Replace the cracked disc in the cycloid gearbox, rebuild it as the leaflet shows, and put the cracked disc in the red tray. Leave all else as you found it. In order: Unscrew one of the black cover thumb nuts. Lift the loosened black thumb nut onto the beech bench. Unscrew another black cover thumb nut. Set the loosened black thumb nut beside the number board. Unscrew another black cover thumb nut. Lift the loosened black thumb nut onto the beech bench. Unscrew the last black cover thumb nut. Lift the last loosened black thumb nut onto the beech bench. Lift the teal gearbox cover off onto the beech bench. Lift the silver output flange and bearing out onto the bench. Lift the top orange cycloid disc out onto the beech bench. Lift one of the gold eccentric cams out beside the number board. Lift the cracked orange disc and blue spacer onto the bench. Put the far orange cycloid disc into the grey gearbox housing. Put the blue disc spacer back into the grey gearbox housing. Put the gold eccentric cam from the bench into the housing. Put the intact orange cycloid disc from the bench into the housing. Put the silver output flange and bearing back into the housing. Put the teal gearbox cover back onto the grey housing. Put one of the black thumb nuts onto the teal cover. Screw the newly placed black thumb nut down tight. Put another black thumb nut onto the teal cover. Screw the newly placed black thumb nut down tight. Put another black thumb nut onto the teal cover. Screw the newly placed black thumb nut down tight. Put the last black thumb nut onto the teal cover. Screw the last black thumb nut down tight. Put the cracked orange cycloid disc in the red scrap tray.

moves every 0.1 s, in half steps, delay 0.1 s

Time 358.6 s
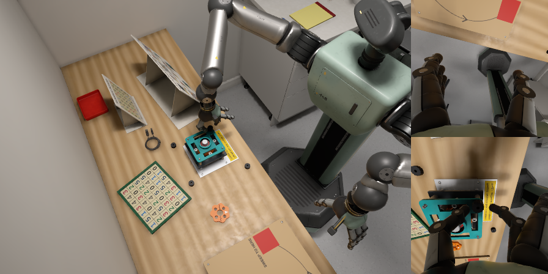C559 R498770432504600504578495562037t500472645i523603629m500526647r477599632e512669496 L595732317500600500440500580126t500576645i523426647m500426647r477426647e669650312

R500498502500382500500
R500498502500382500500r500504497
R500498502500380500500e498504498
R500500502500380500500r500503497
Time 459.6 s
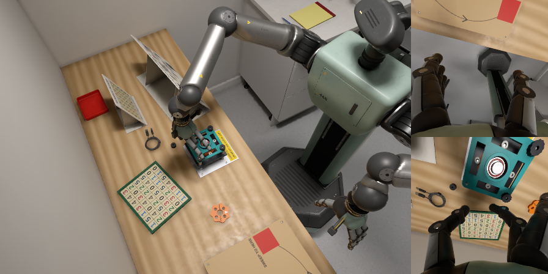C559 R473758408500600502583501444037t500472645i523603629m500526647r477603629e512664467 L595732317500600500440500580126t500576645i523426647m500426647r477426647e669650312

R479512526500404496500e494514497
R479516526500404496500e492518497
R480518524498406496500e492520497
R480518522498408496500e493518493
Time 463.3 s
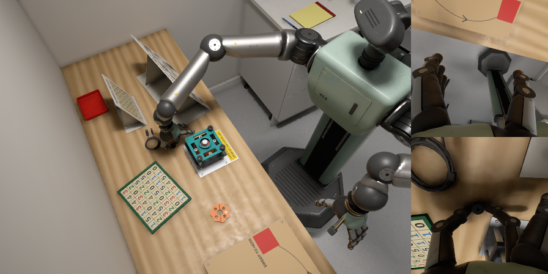C559 R455796426504600504574494567023t500476645i523603628m500516647r477603629e504693468 L595732317500600500440500580126t500576645i523426647m500426647r477426647e669649312

R502496502
R502486502
R504472500t500502500
R506454499t500502501
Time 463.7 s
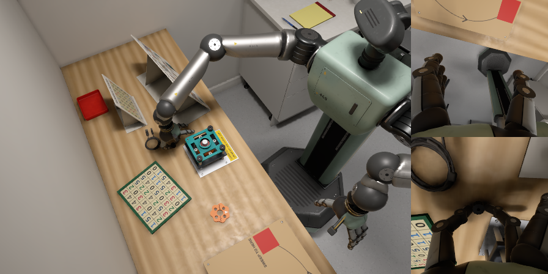C559 R454795426504600504574494567021t500478645i523603628m500517647r477603629e504693469 L594732317500600500440500580126t500576645i523426647m500426647r477426647e669649312

R508436499t500503501
R512418497t500504500
R518402496t500505499
R523392494t500505498
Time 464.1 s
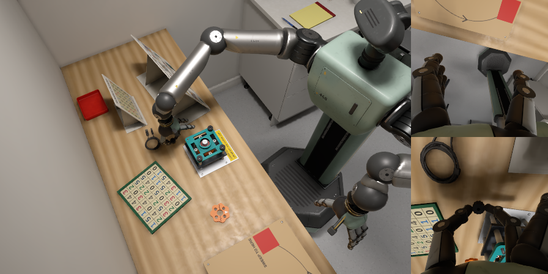C559 R456782426503600504574495567021t500478646i523603628m500517648r477603629e505686471 L595732317500600500440500580126t500576645i523426647m500426647r477426647e669649312

R523392494500498500500
R523394494500488500500e523432492
R525398494500472500500e529424487
R529396491500448500500e536418483
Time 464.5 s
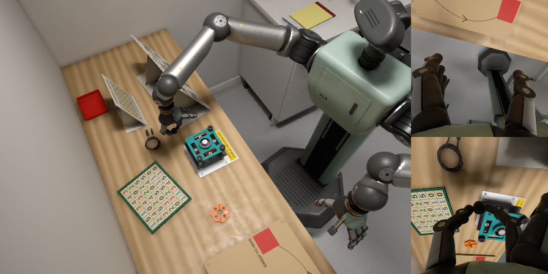C559 R460760424503600504572495569021t500480645i523603628m500518648r477603629e508673474 L595732317500600500440500580126t500576645i523426647m500426647r477426647e669650312

R531398491500428500500e538424485
R533408491500426500500e535436487
R533424491500434500500
R529450491500450500500
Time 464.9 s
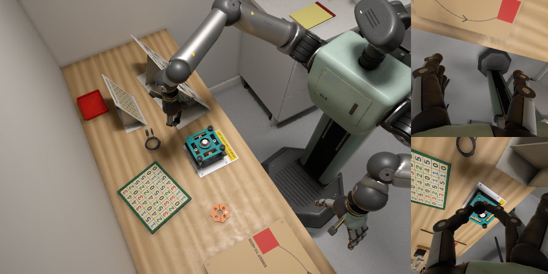C559 R466738422501600504533496594021t500480645i523603628m500518648r477603629e516656473 L595732317500600500440500580126t500576645i523426647m500426647r477426647e669649312

R525482492500464500500
R523520494500460500500
R518552498500450500500
R514580499502436498500
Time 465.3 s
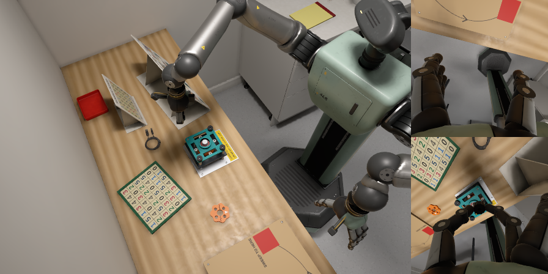C559 R471734420499600505500495600021t500480645i523603628m500518648r477603629e519652474 L595732317500600500440500580126t500576645i523426647m500426647r477426647e669649312

R510592499502428500500
R506582499500434500500e473546508
R504564500500450500500e475546508
R502548502500464500500e482536504
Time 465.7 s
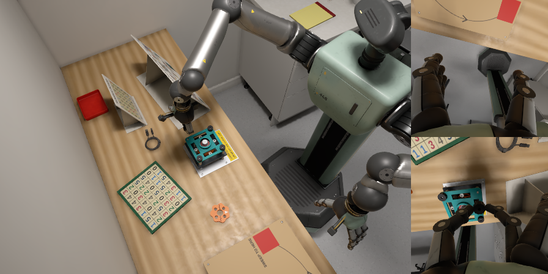C559 R473752419497600505452494588021t500480645i523603628m500518648r477603629e515658476 L595732317500600500440500580126t500576645i523426647m500426647r477426647e669650312

R502532502500476502500e488522501
R502518502
hold
R502498500500500500500
